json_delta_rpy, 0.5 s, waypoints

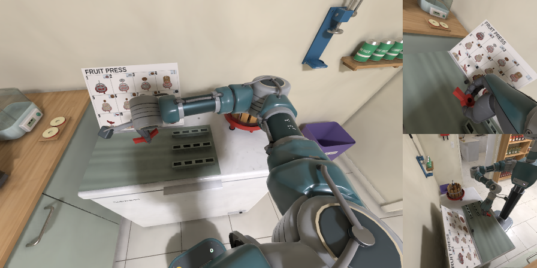R 529 -15 151, 1 1 -100, 99 11 1, 21, tips 15 27 124, 24 64 126, 6 64 125, -10 42 56, -22 41 51. Base. Camera 123 -38 597, 56 -29 -77, -45 -89 0

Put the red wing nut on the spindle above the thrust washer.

{"arm": {"position": {"x": 2.1, "y": -178.2, "z": 59.0}, "rotation": {"roll": 0.2, "pitch": -0.1, "yaw": 21.3}, "grip": 0.07, "thumb": {"thumb_x": 2.6, "thumb_y": 20.9, "thumb_z": -6.8}, "index": {"index_x": -1.7, "index_y": -11.3, "index_z": -3.4}, "middle": {"middle_x": 0.2, "middle_y": -10.4, "middle_z": -4.1}, "ring": {"ring_x": -0.5, "ring_y": -0.5, "ring_z": 0.6}, "little": {"little_x": 0.7, "little_y": -0.8, "little_z": 0.7}}, "base": {"forward": 0.0, "left": 0.1, "turn_left": 0.0}}
